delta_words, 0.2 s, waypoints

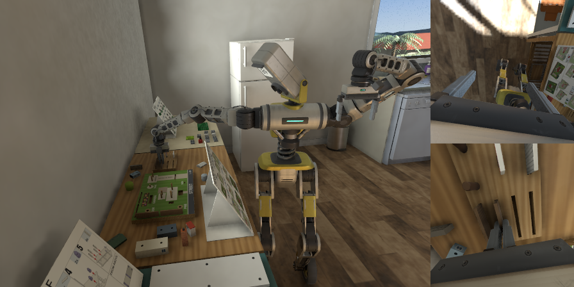R -374 718 1449, 0 100 0, 99 0 10, 5. L 512 316 939, 0 100 0, -100 0 7, 110. Base. Camera 1540, -2 39 92, 100 5 0

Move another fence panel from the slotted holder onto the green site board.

R up 12 near 1 close 5 B500500500
